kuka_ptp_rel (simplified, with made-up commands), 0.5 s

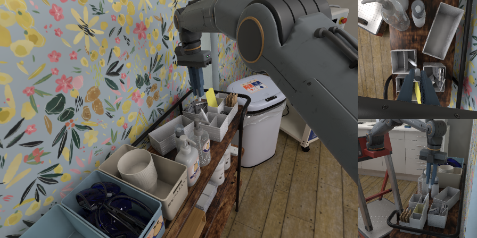R joints 12 58 40 -2 85 58, 835 -165 918, -6 -2 -100, 94 35 -6, 16. Torso joints 541. Camera 226 210 1297, 75 -33 -57, -49 -86 -14

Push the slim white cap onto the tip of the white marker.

PTP_REL {A1 -0.26, A2 -0.29, A3 2.98, A4 -0.35, A5 -2.05, A6 0.40}
GRIP(9.7)
